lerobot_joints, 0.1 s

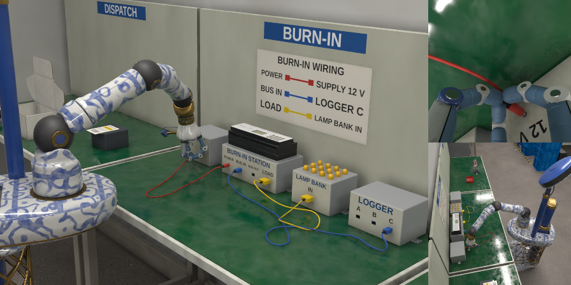R joints -18 62 39 70 -47 53 26, 557 379 833, 16 6 -98, 77 62 17, 1, tips 0 -3 134, 9 7 134, -9 4 131. Torso joints 520. Base. Camera 51 -1680 1572, 26 92 -30, 96 -27 0
{"j1.pos": -17.9, "j2.pos": 62.1, "j3.pos": 38.8, "j4.pos": 70.0, "j5.pos": -47.3, "j6.pos": 53.3, "j7.pos": 25.9, "grip.pos": 0, "thumb_x.pos": 0.0, "thumb_y.pos": -3.5, "thumb_z.pos": 133.5, "index_x.pos": 9.4, "index_y.pos": 7.2, "index_z.pos": 133.8, "middle_x.pos": -8.7, "middle_y.pos": 3.8, "middle_z.pos": 131.4, "t1.pos": 520.3, "forward.pos": 0.0, "left.pos": 0.0, "turn_left.pos": 0.0}

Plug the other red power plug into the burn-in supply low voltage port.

{"j1.pos": -18.4, "j2.pos": 61.5, "j3.pos": 37.8, "j4.pos": 70.5, "j5.pos": -47.3, "j6.pos": 52.5, "j7.pos": 29.1, "grip.pos": 0, "thumb_x.pos": 0.0, "thumb_y.pos": 4.0, "thumb_z.pos": 127.0, "index_x.pos": -1.1, "index_y.pos": -0.3, "index_z.pos": 125.3, "middle_x.pos": -1.2, "middle_y.pos": 0.3, "middle_z.pos": 125.9, "t1.pos": 520.3, "forward.pos": 0.2, "left.pos": 0.1, "turn_left.pos": 0.0}
